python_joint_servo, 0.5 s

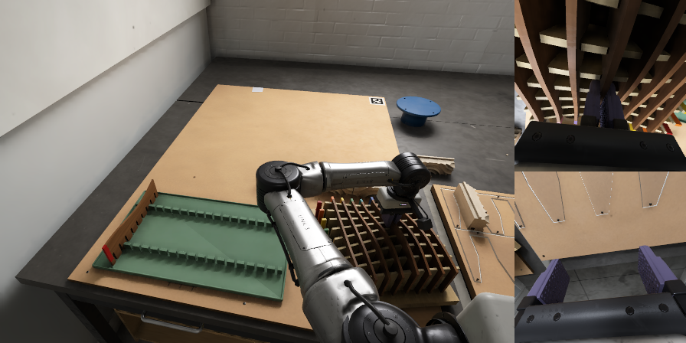R joints 83 76 -69 128 97 -102 52, 379 -360 220, 0 0 -100, 0 -100 0, 94. L joints 84 33 -87 108 -95 91 -90, 484 107 119, 0 0 -100, -25 97 0, 6. Torso joints 239. Camera -130 357 756, 75 16 -64, 20 -98 -1
right.servo_j([1.441, 1.327, -1.201, 2.227, 1.696, -1.783, 0.907])
right.gripper.move(0.094)
left.servo_j([1.459, 0.577, -1.523, 1.888, -1.665, 1.590, -1.579])
left.gripper.move(0.006)
torso.move(0.239)

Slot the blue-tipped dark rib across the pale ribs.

left.servo_j([1.448, 0.577, -1.529, 1.886, -1.677, 1.579, -1.580])
left.gripper.move(0.021)
